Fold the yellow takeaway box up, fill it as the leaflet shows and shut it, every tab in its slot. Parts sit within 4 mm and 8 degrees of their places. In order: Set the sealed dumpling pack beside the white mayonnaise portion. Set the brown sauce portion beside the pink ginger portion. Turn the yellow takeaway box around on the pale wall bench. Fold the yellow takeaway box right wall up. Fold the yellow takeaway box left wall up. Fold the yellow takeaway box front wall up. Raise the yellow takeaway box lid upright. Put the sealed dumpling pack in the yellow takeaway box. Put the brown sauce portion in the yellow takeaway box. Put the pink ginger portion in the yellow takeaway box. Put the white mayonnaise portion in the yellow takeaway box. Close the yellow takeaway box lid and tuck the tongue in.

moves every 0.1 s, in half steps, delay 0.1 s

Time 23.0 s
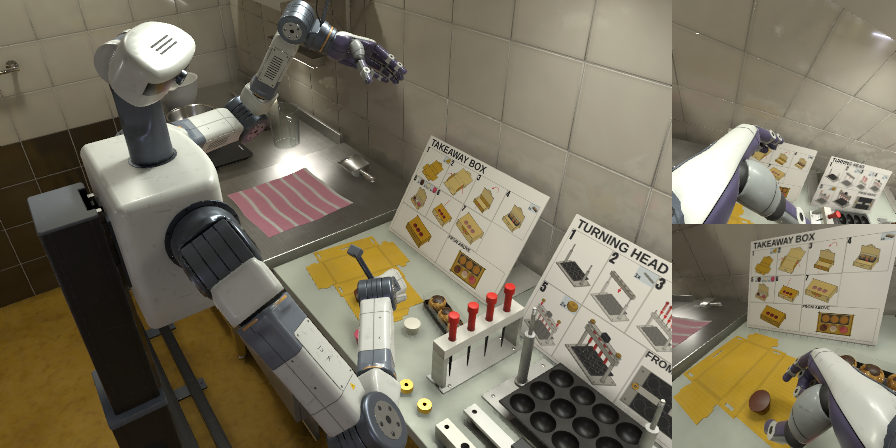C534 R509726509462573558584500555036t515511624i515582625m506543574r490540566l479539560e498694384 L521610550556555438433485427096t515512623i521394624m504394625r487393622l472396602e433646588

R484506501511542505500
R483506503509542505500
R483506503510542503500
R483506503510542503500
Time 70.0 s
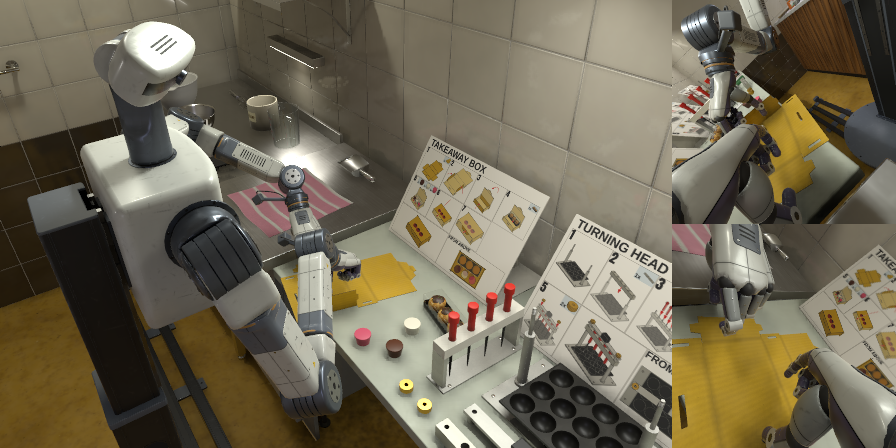C534 R489737524500600500553500585050t515502624i515591625m506544575r490540566l478539559e477713423 L466739555505599487470514594028t516483607i516423607m506456574r490460566l479461560e390656596

R500532500 L502530496e513510497
R500518500 L503516495
L502508492
Ri501501500 L505504491
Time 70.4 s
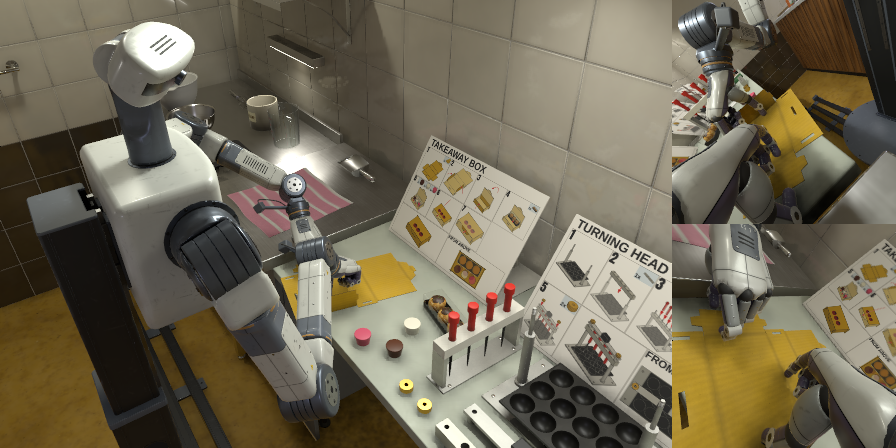C534 R489739524500600501553499585050t514502624i514591625m506544575r490540566l478539559e476713423 L466743554505599487470514594028t516483607i516423607m506456574r490460566l479461560e391658596

Rt501500500 L505504489
L505504489
hold
Ri501502500 L502502492t500498499
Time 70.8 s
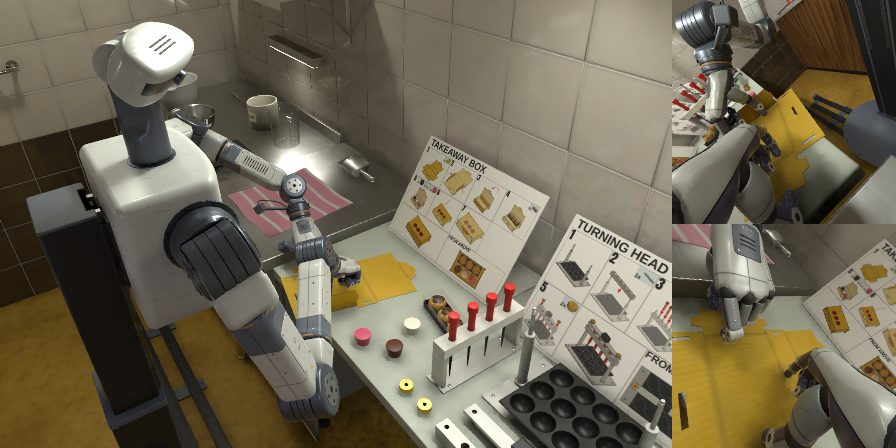C534 R489739524500600501553499585050t514502624i514590625m506544575r490540566l478539559e476713423 L467743553505599488469513594030t517485607i516423607m506456574r490460566l479461560e392658596

Rt502501501 L502498492
L502496492t500497499
L502492492t499497499
Ri501503500 L504490493496502500500
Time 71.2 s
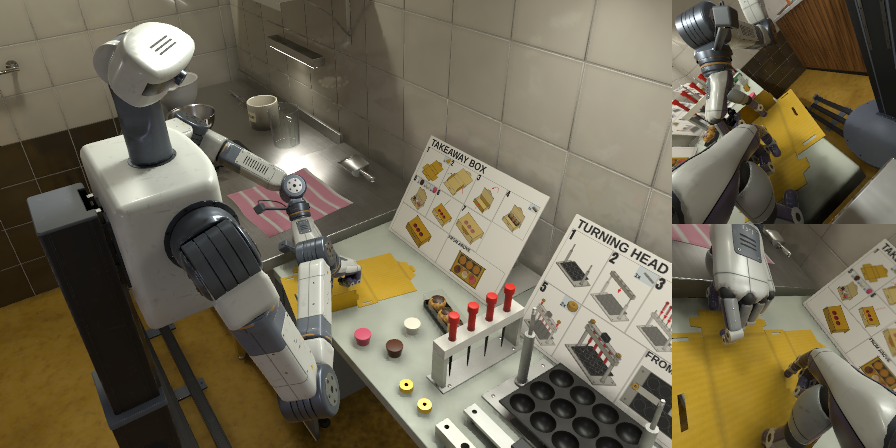C534 R489739524500600501553499585051t514501624i515590625m506544575r490540566l478539559e477713423 L466742553505599487469514594029t517484607i516423607m506456574r490460566l479461560e392657596

Rt503502500 L505488491494502499500t498496498
Rt504502500 L504488493488500496500
Rt503501500i501500500 L504488493482500495500
Rt502506501i500494501m500500498r500500499l501501499 L504488496479500494500
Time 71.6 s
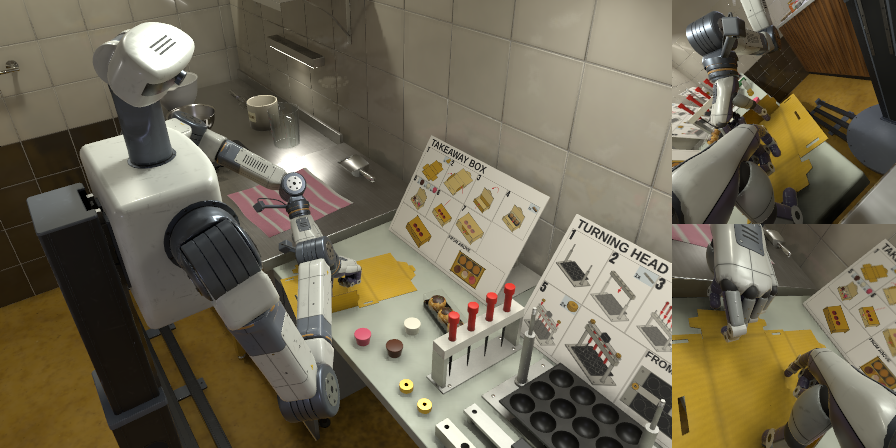C534 R489739524500600501553499585051t514501624i515592625m506544575r490540566l478539559e477713423 L467740551507598480470521593026t516481606i516423607m506456574r490460566l479461560e391658596

Rt502511501i501488501m500500497r500500497l501501497 L503490499477500493500t500501500
Rt501510501i500490501m500500497 L501490503479500494500
Rt502511500i501489500m500500497r500500497l501500497 L499490502479500494500t501502501
Rt502512500i501489500m500500497r500500497l500500498 L500488500477500493500
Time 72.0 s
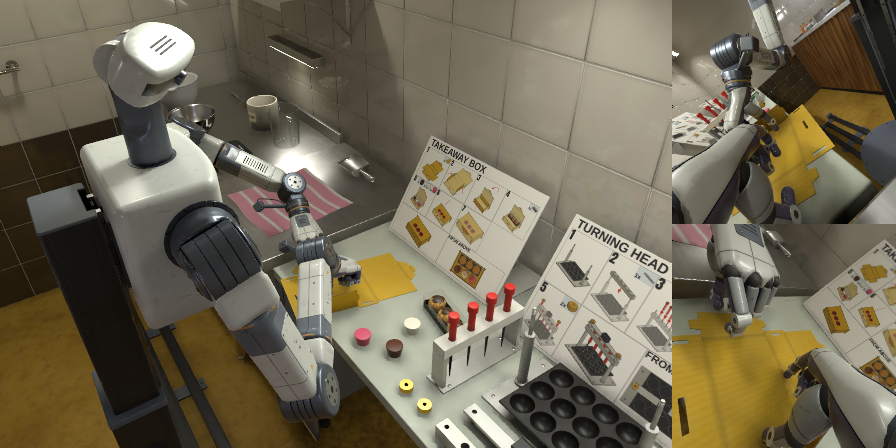C534 R489739524500600501553499585047t514503625i515588626m506544572r490540563l479540557e477713423 L467738551510594468471533590026t516481606i516423607m506456574r490460566l479461560e389661595

Rt502509500i501492500m500500497l500500498 L503488499475500492500
Rt501506500i500497500m500500497r500500497l500500498 L503488499473500491500
Rt501503500i500499500m500500497l500501498 L503490499475500492500
Rt501501500i500501500m500500497r500501498 L501494498482500495500
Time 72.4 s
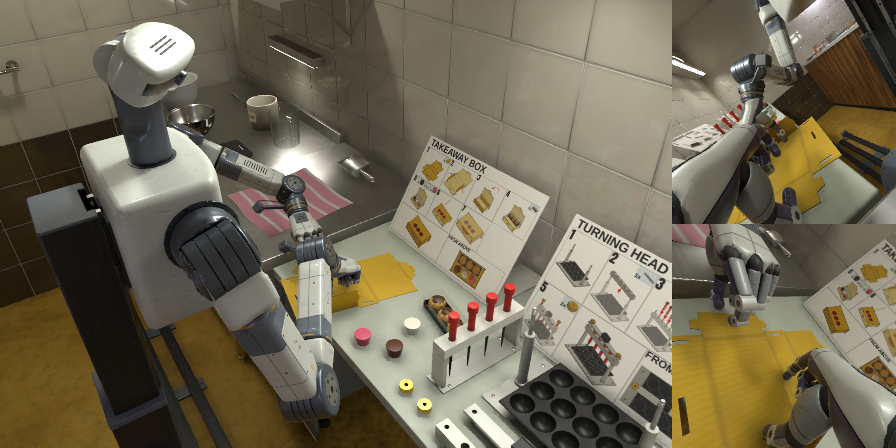C534 R489739524500600501553499585043t514506624i515585626m506544568r490540560l479540554e477713423 L467735550516587453474550583027t516482607i516423607m506456574r490460566l479461560e388664594

Rt501500500i500502500m500500499r500502500l500501500
Rt501499500i500503500m500500502r500501501l500500502 L500500500
Rm500500503r500500503
Rt501498500i500504500m500500503l500499503
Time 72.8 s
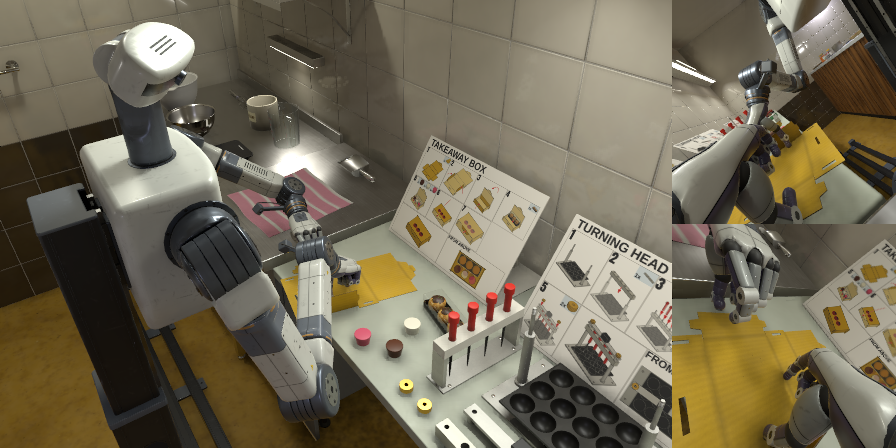C534 R489739524500600501553499585043t514506624i515586626m506544567r490541560l478540554e476713423 L468734549517584448474555580027t516482607i516423607m506456574r490460566l479461560e388666593

Rm500500503r500500503
hold
Ri500502498m500500502l501500501 L503502504
Rr500499501l501500501
Rt501497500i500504500m500500501
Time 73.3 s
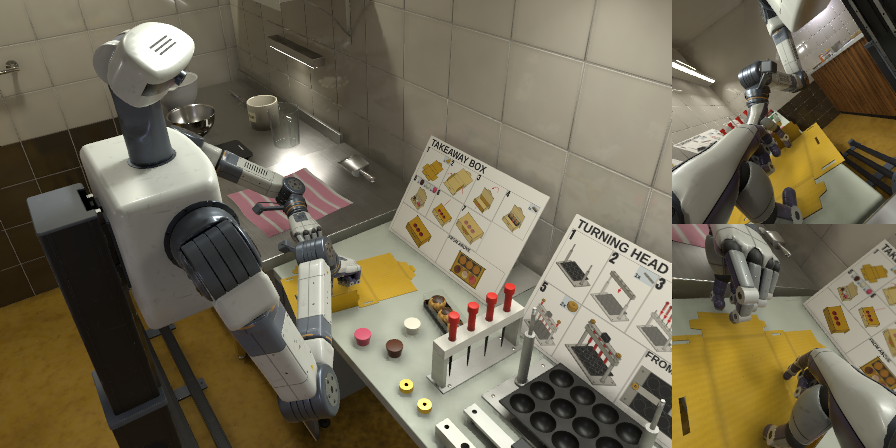C534 R489739524500600501553499585044t514506624i515586625m506544571r490541563l478540557e476713423 L467734549517584448474555580027t516482607i516423607m506456574r490460566l479461560e388666593

Rt501496500i500504501m500500503r500500502l500500502 L500502500
Rt501496500r500500502
Rt501496500i500504500
Ri500504500 L500504504508500502500
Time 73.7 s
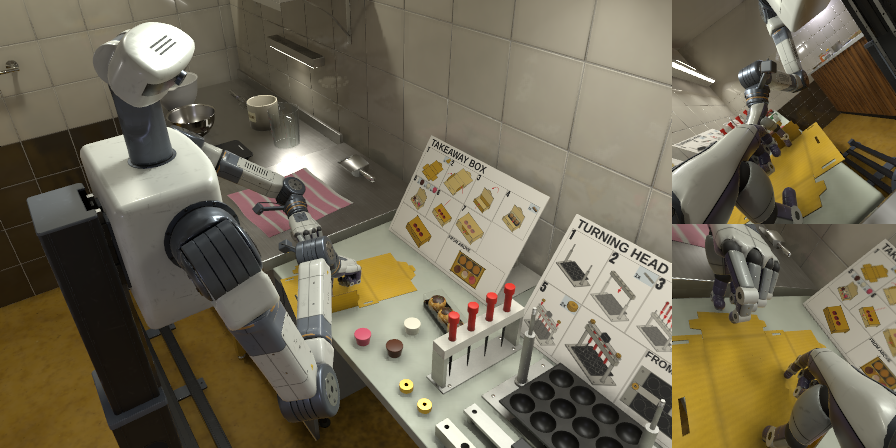C534 R489739524500600501553499585046t514505624i515589625m506544574r490540565l479540559e476713423 L467734549517584448474555580027t516482607i516423607m506456574r490460566l479461560e388666593

Rt501495500 L497508510523500507500
L496510512535498511500
Rt502495500i501503500 L496510512540498514500
L495512513540498514500
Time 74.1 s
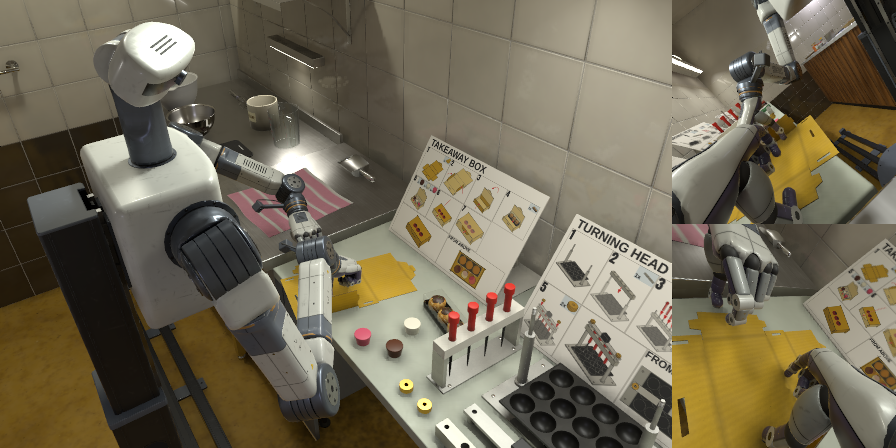C534 R489739524500600501553500585048t514504624i515591625m506544574r491540566l479540559e477713423 L467736551513592462471540587028t516482607i516423607m506456574r490460566l479461560e387661595

Rt502494500 L495512513542498514500
Ri500501500 L497510510533498510500e511470510
Rt501494500 L497504505518498505500
hold
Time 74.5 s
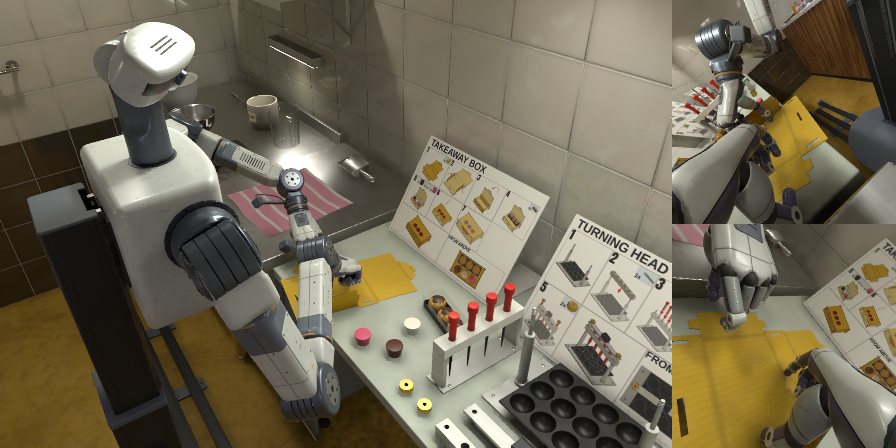C534 R489739524500600501553500585051t516502625i515593626m506544574r491540566l479540559e477713423 L466739554505599486468515594028t516482607i516423607m506456574r490460566l479461560e388656596

hold
Ri500499500
hold
hold
hold
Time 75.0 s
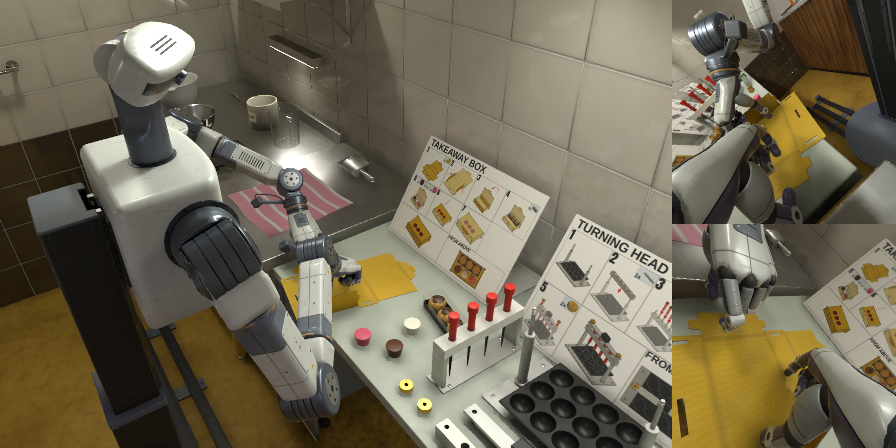C534 R489739524500600500553500585052t515501625i515593625m506544574r491540566l479540559e477713423 L465739555505599487468514593028t516483607i516423607m506456574r490460566l479461560e388656596

Rt500497499i500498500 L501500498
Rt500498499
hold
R498512495
Rt500499500i500497500
L500504500
L502514496
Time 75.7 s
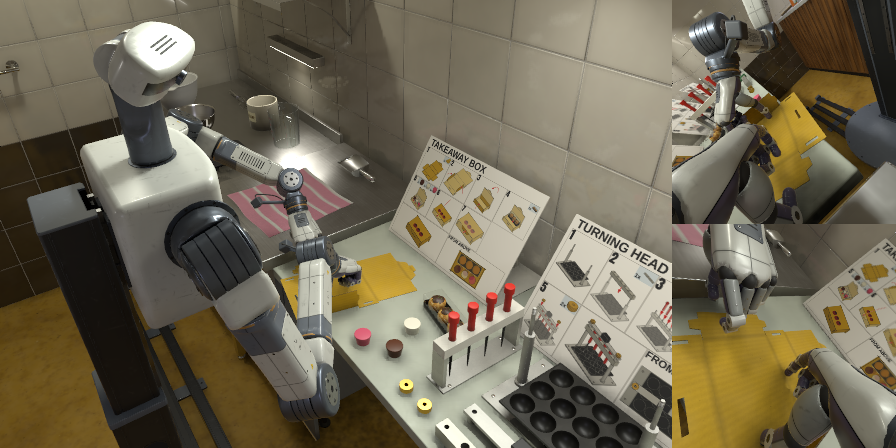C534 R489739524500600501553500585052t515501624i515593625m506544574r491540566l479540559e476713423 L465739554505599487468514593028t516482607i516423607m506456574r490460566l479461560e388656596

Rt500499500i500496500 L503526495
Rt500500501 L504528493
Ri500496501 L503522495
L503510495
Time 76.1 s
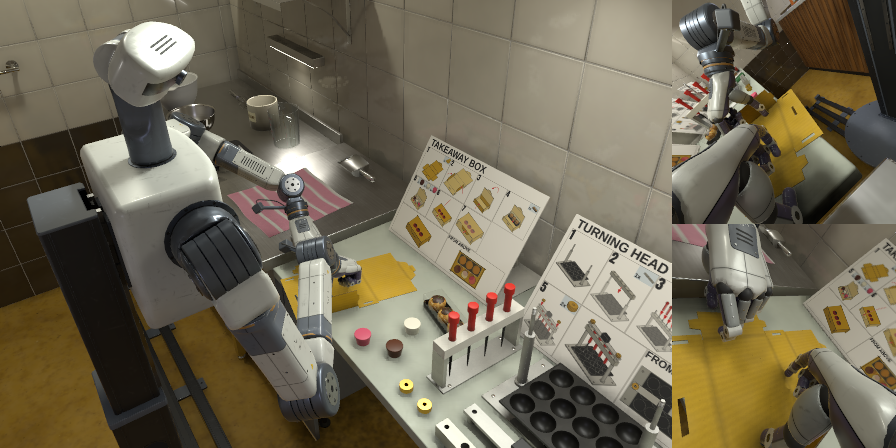C534 R489739524500600500553500585051t515501624i515591625m506544574r491540566l479540559e476713423 L466743553505599486468515593028t516482607i516423607m506456574r490460566l479461560e390658596

L503506490
Rt500500499 L505506487
L505506487
L504506488t499500500
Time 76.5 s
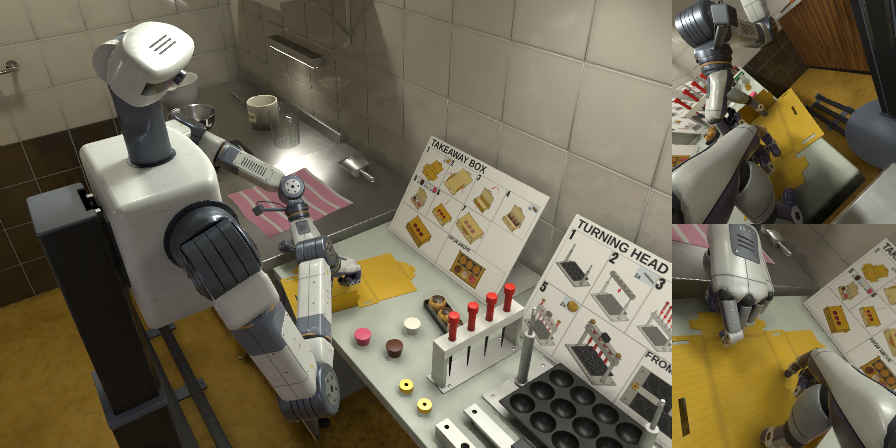C534 R489739524500600501553499585051t515501624i514591625m506544574r491540566l479540559e476713423 L466743552505599488467514594029t517484607i516423607m506456574r490460566l479461560e390659596

hold
Rt501501500i501498500 L502502492
Ri502499500 L502500492t499498499
Rt502502500 L504496493
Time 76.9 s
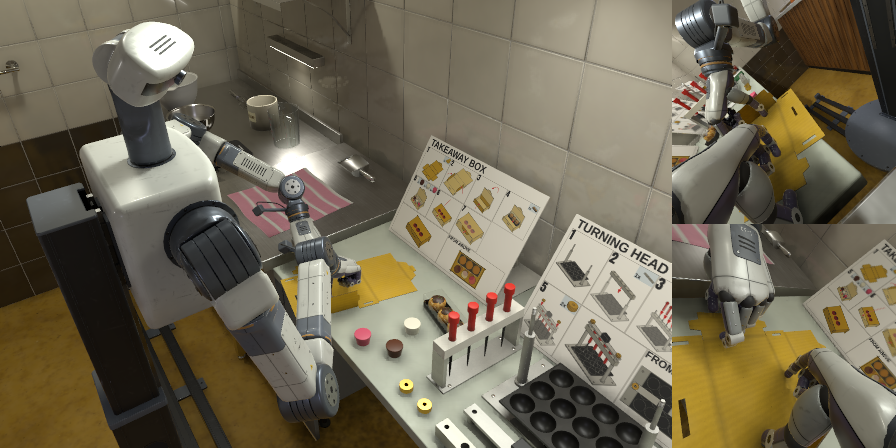C534 R489739524500600501553499585051t514501624i514590625m506544574r491540566l479540559e476713422 L466743551505599487467514594030t516485607i516423607m506456574r490460566l479461560e390659596

Rt502502501 L504494493t499497499
Rt502503501 L504492493
L504490493494502499500t498496498
Ri502500501 L504488493488502496500
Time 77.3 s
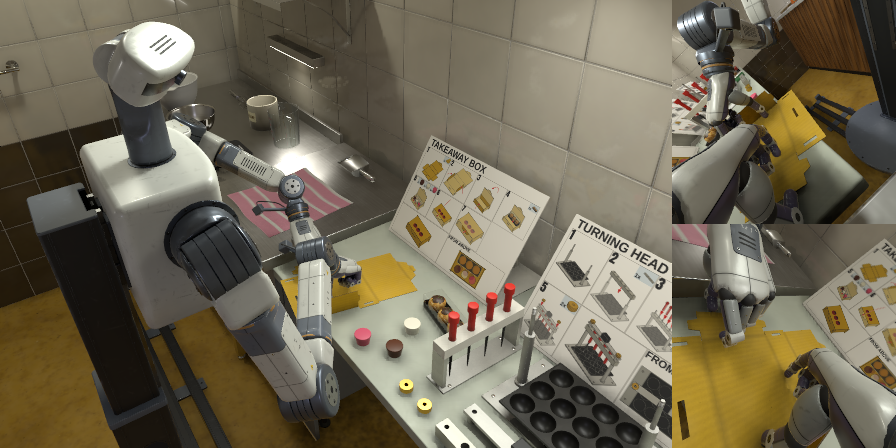C534 R489739524500600501553499585051t514500624i515590625m506544574r491540566l479540559e476713422 L466742551505599487467514593030t517484607i516423607m506456574r490460566l479461560e390658596

Rt504504501 L504486496481500493500
L504486496479500494500t498496498
Rt504504500i502501500 L505488494477500493500
Rt504504500 L505488494477502493500
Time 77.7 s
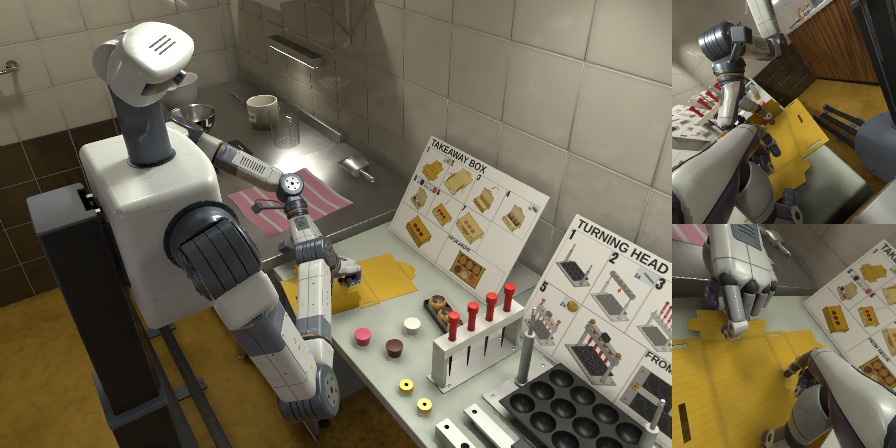C534 R489739524500600501553499585051t514501624i515590626m506544574r491540566l479540559e476713422 L466739550509596474468528591027t517482606i516423607m506456574r490460566l479461560e388660595

Rt504505500 L505488494477502493500
Rt504505501i501501500 L505488494475500492500t498498498
L506488492473500491500t497498499e501516494
L506490492471500490500
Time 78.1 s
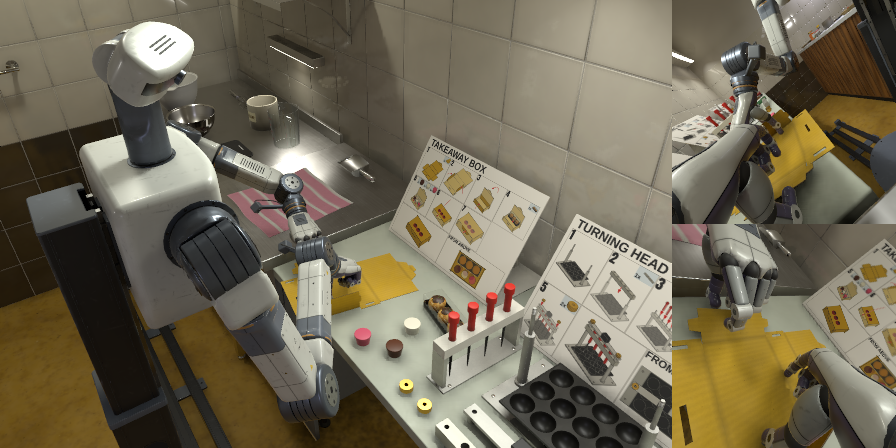C534 R489739524500600501553499585050t514502624i515591625m506544574r491540566l479540559e476713422 L467736550514590460470543585026t516481606i516423607m506456574r490460566l479461560e386663594

Rt505505501 L507490490473502491500t497499499
R500514500499500502500i501501500 L506496492481502493500
L506500492t498500500
Lt498501500
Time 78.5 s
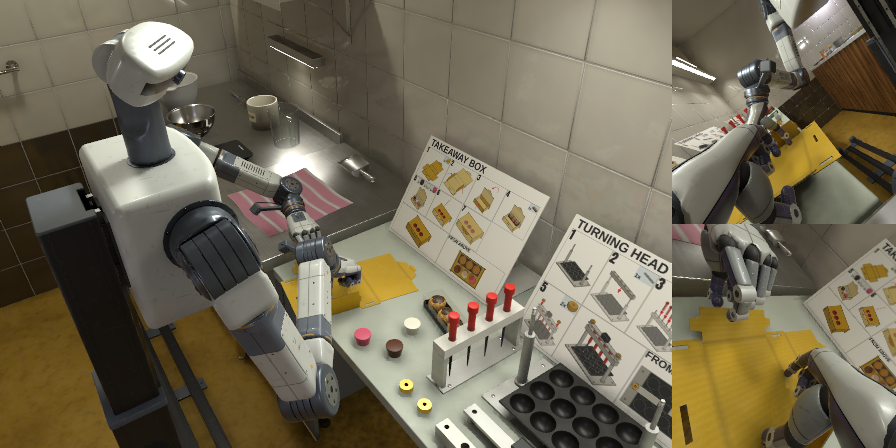C534 R489739524500600500553500585050t514502624i515591625m506544574r491540566l479540559e477713423 L467734549518584449473554580025t516480605i516423607m506456574r490460566l479461560e386665593

Rt505505500 Lt498502500
Lt498502500
Rt506505500 Lt498502500
Lt498501500
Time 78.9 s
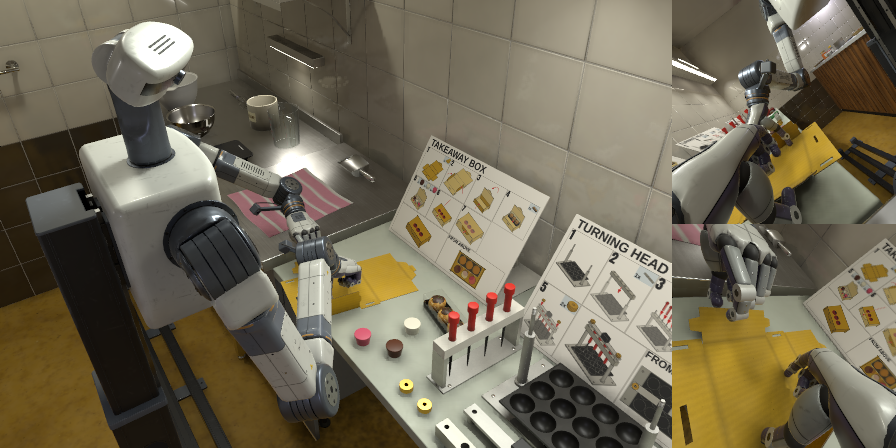C534 R489739524500600501553499585050t515503624i515591625m506544574r491540566l479540559e477713422 L467734549518584449473554580027t516482606i516423607m506456574r490460566l479461560e386665593

Rt504504501
hold
Lt499500500
L509500487497500501500
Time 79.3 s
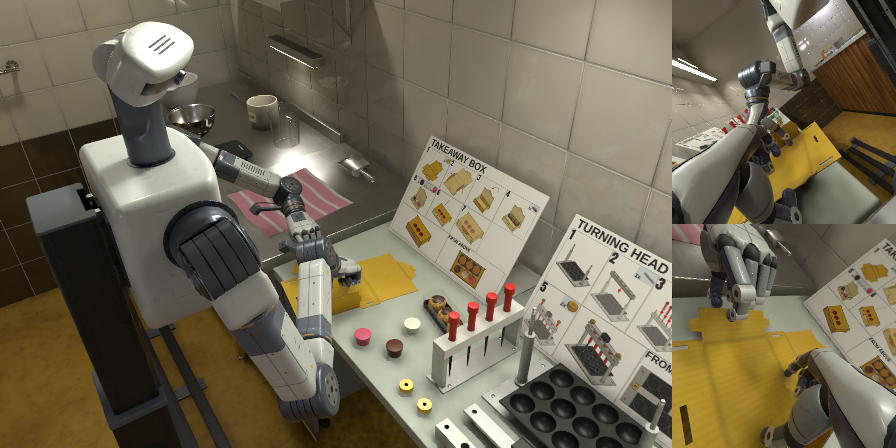C534 R489739524500600500553500585050t516503625i515591625m506544574r491540566l479540559e477713423 L467734549518584449472554580028t516483607i516423607m506456574r490460566l479461560e386665593

Rt503504500 L510494480497496501500
L513488471
Rt503504500i501502500 L515486461t499499499
L518488455
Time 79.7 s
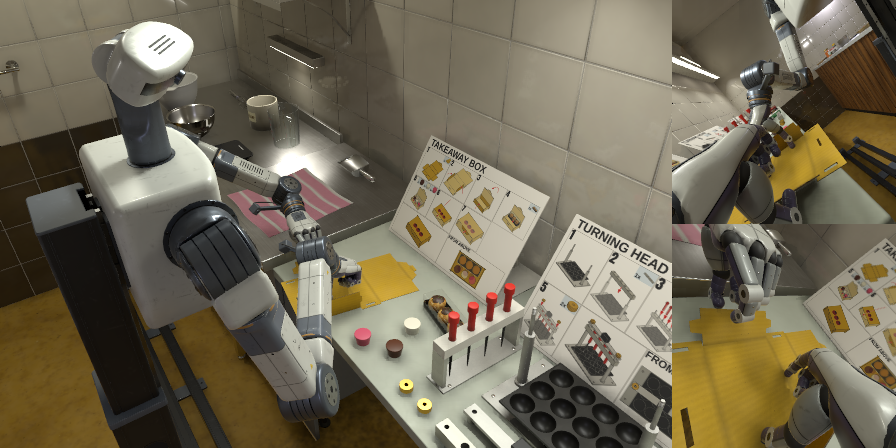C534 R489739524500600500553500585050t515503624i515592625m506544574r491540566l479540559e477713423 L468731546519584450470554579028t516483606i516423607m506456574r490460566l479461560e385665593

L520496452t499499500
Ri501501501 L521508450502500501500
L519518454509500505500t499504501
Rt503502501 L518518455516500508500t500503501
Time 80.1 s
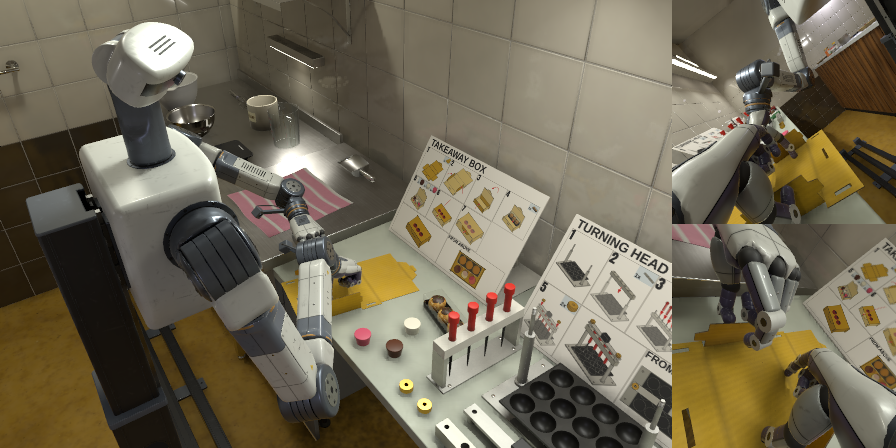C534 R489739524500600501553499585049t516503624i515592626m506544574r491540566l479540559e477713423 L471731538518585451470552580026t515481606i516423607m506456574r490460566l479461560e387665593

L515520461526500511500t501502500
L514526462532502512500
Ri500501499 L515530465534500513500t501501500
Rt502501500 L514530473529500510500
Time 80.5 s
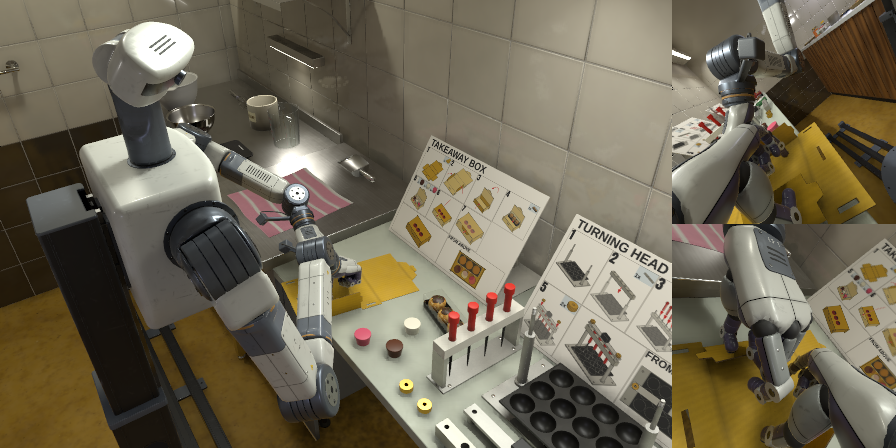C534 R489739524500600501553499585049t516503625i515591626m506544574r491540566l479540559e477713423 L474736530510595469467532589028t516483607i516423607m506456574r490460566l479461560e396664594

R498514499 L510530480523500507500
L506526487513500505500e531492500
Rt502501500 L504520493
L502512496
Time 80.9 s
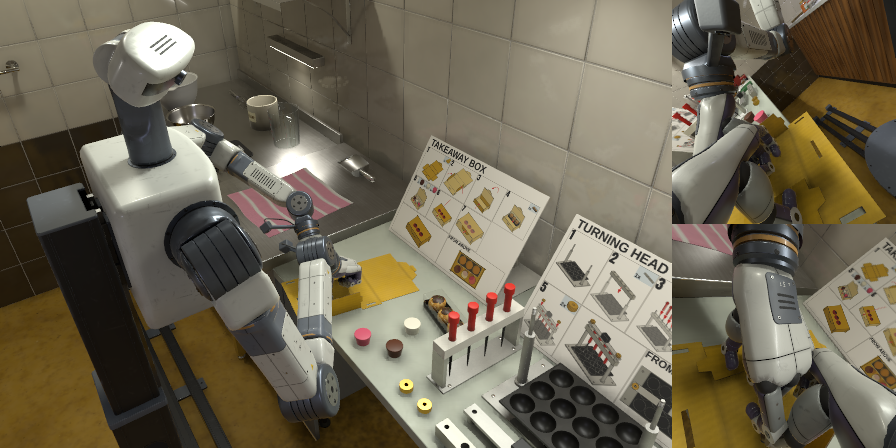C534 R489739524500600500553500585049t516503625i515592625m506544574r491540566l479540559e477713423 L475741527507598480466521591029t516484607i516423607m506456574r490460566l479461560e402663594

Rt502500500 Lt501500500
hold
Lt501499500l499500500
hold
Rt502500500
hold
